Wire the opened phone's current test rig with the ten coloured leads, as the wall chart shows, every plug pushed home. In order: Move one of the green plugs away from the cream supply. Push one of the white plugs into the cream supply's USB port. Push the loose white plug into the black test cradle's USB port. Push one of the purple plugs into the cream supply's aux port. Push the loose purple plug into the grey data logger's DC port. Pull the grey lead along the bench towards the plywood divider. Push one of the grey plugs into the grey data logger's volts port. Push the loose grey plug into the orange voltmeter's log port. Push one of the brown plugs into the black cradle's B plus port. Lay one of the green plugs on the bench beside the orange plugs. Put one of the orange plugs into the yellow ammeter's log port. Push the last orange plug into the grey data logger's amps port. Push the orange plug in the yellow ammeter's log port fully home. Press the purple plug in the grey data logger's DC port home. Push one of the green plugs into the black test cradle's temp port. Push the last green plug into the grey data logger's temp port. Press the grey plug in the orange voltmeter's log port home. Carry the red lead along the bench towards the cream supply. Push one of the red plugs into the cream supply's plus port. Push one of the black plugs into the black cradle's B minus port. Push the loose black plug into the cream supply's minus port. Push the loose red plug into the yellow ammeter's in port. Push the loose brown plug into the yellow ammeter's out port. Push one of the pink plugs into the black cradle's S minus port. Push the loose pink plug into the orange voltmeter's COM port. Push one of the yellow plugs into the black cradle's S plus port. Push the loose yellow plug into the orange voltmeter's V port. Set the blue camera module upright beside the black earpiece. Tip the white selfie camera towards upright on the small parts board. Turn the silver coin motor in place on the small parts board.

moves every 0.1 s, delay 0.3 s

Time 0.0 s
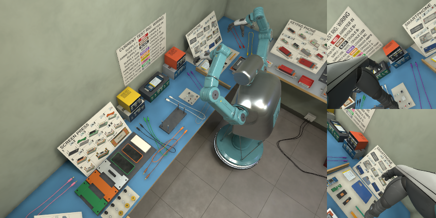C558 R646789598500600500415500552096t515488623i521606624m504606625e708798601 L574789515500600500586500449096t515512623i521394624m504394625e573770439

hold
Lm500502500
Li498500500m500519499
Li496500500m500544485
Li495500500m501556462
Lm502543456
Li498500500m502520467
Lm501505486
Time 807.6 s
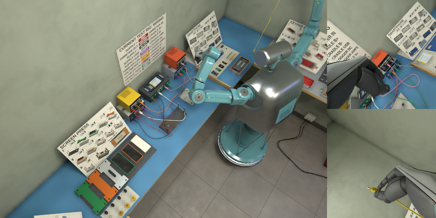C558 R713690613404473490490499599001t516535624i516556625m506545563e777774579 L569794523502600502561500421011t515472625i515434625m506457574e558793454

R504492481500498502500
R504492481500498502500
R504492481e496496501
R503493482499498501500
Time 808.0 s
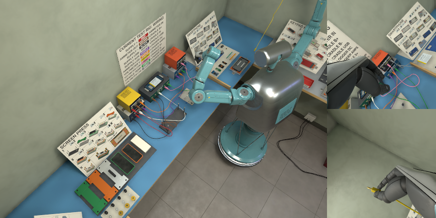C558 R716687604405470487487499599001t516535624i516556625m506545563e777773579 L569794523502600502561500421011t515472625i515434625m506457574e558793454

R502494483499498501500
R502494483
R503494484500499501500e496497501
R502495486e495497502
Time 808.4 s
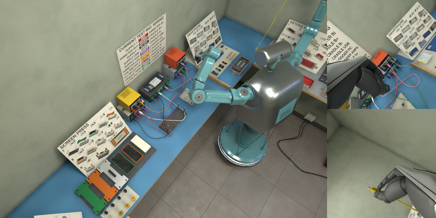C558 R717683597406468485484500599001t516535624i516556625m506545563e776771579 L569793523502600502561500421011t515472625i515434625m506457574e558793454

R501497489500499501500
R501497490500499501500
R501497492500499501500t502508498
R500498494
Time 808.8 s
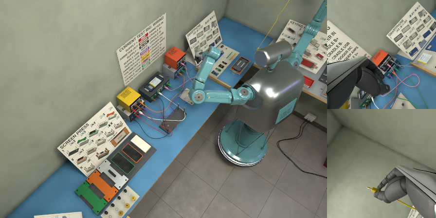C558 R718681590407467484483500599001t516535624i516556625m506545563e775770579 L569794523502600502561500421011t515472625i515434625m506457574e558793454

R500499496
hold
hold
hold
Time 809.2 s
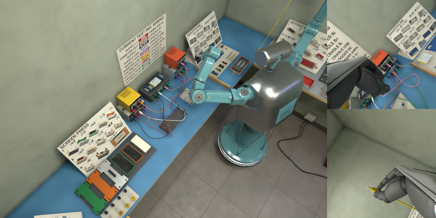C558 R718680587408466483482500598001t517535625i516556625m506545563e775769578 L569794523502600502561500421011t515472625i515434625m506457574e558793454

hold
hold
hold
hold
